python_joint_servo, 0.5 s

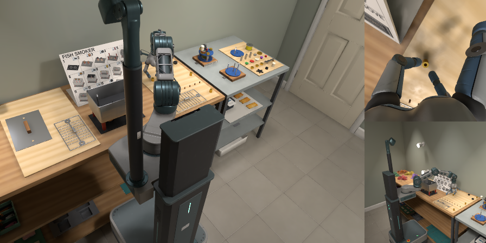R joints 48 -19 59 58 -8 62 77, 641 -351 55, 6 4 -100, -16 -99 -5, 31, tips 0 -25 158, 123 0 138, 0 25 157, -124 0 138. Torso joints 594. Base. Camera -631 461 1063, 55 -48 -68, -59 -80 9
arm.servo_j([0.835, -0.332, 1.022, 1.012, -0.137, 1.075, 1.347])
arm.gripper.move(0.031)
arm.move_thumb(0.000, -0.025, 0.158)
arm.move_index(0.123, 0.000, 0.138)
arm.move_middle(0.000, 0.025, 0.157)
arm.move_ring(-0.124, 0.000, 0.138)
torso.move(0.594)
base.move(0.000, 0.000, 0.000)

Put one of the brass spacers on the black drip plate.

arm.servo_j([0.857, -0.363, 1.065, 1.002, -0.129, 1.042, 1.348])
arm.gripper.move(0.032)
arm.move_index(0.124, 0.000, 0.138)
arm.move_middle(0.000, 0.026, 0.158)
